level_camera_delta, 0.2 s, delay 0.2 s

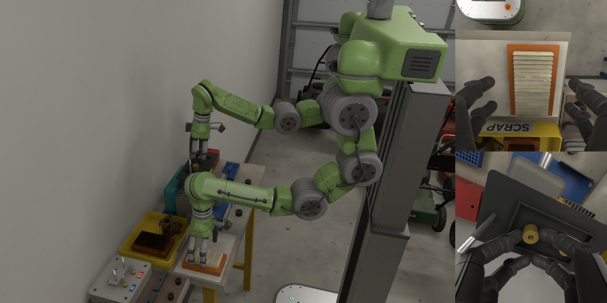R -113 694 1125, -15 99 -3, 18 0 -98, 18, tips 18 -17 147, 18 17 147, -18 7 144, -18 -8 143. L -72 846 801, 0 100 0, -28 0 -96, 95, tips 19 56 147, 18 -55 147, -18 -55 147, -18 55 147. Base. Camera 1771, 0 51 86, 100 0 0

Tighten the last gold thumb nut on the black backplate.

R501494495500462500503t500498500i500502500m500508501r500493502 L500500500t500500500i500500500m500500500r500500500 B500500500
